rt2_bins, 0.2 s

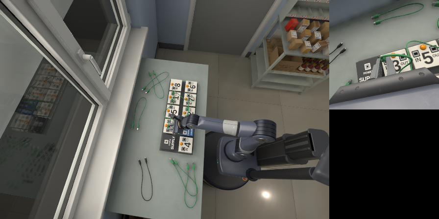R 573 -56 891, 58 -1 -81, -1 -100 0, 15. Base. Camera 559 245 1935, 5 -38 -93, -99 -13 -1

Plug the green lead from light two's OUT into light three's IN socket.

0 127 128 112 128 128 128 255 128 128 128
